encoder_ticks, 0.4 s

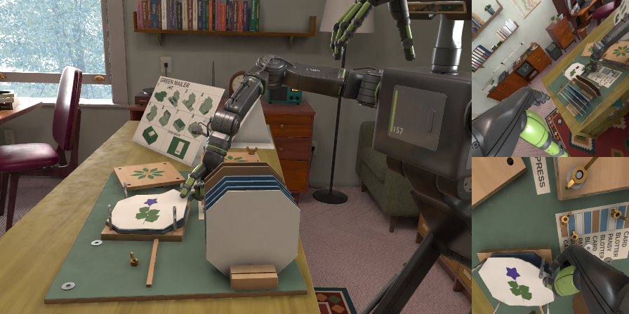R joints 101 40 -122 84 91 -38 -154, 648 -212 65, 85 34 -40, -39 -10 -92, 0, tips 15 38 124, 16 54 126, 6 45 63, -10 43 56, -22 42 51. L joints 114 41 -56 82 96 -105 14, 461 202 460, 0 0 -100, -83 56 0, 96, tips 15 12 123, 21 -106 124, 4 -106 125, -13 -107 122, -28 -104 102. Torso joints 395. Base. Camera 998 764 508, -43 -85 -31, -90 44 2
3203,2498,657,2999,3088,1614,295,0,15,38,124,16,54,126,6,45,63,-10,43,56,-22,42,51,3351,2514,1411,2985,3136,853,2211,96,15,12,123,21,-106,124,4,-106,125,-13,-107,122,-28,-104,102,395,0,0,2048

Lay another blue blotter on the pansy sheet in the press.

3217,2504,638,3063,3024,1613,387,2,16,34,124,15,60,125,6,44,71,-10,41,63,-21,40,57,3350,2514,1411,2985,3136,853,2211,96,15,12,123,21,-106,124,4,-106,125,-13,-107,122,-28,-104,102,395,0,0,2048
